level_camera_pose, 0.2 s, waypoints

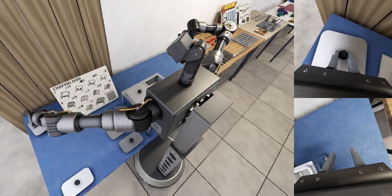R 303 685 1044, -15 95 26, 86 0 50, 48. L -700 940 489, -45 81 37, 63 0 77, 27. Base. Camera 987, 5 78 62, 100 -7 0
R576671511485595526586500550048 L325735372455581537563500577027 B500500500

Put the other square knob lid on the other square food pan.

L327720373455582537563500577013
